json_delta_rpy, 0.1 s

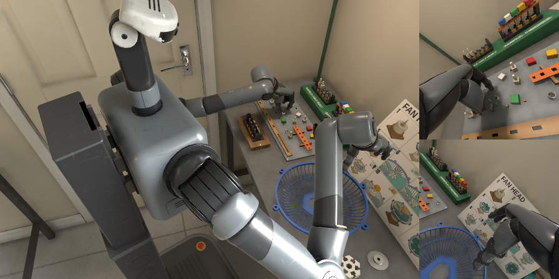R 560 -233 193, 0 0 -100, 100 0 0, 96, tips 17 -13 122, 29 106 123, 6 107 125, -18 107 121. L 663 202 34, 4 -2 -100, -100 8 -5, 8, tips 17 -29 124, 25 -64 125, 6 -44 75, -13 -40 67. Base. Camera -69 -530 897, 31 62 -72, 86 -51 -7

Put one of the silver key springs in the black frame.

{"left": {"position": {"x": -0.2, "y": 0.4, "z": -4.1}, "rotation": {"roll": -0.2, "pitch": -0.1, "yaw": -0.3}}}
